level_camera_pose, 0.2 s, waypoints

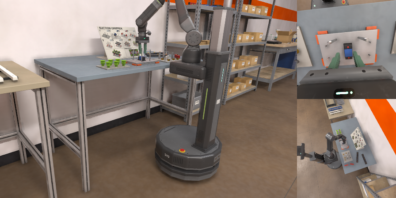R -37 218 1769, 6 100 -7, -72 0 -70, 42. Base. Camera 1153, 1 33 94, 100 -5 0
R491554692506600493428500430042 B500500500

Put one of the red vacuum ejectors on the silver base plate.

R505552702506600494428500430042
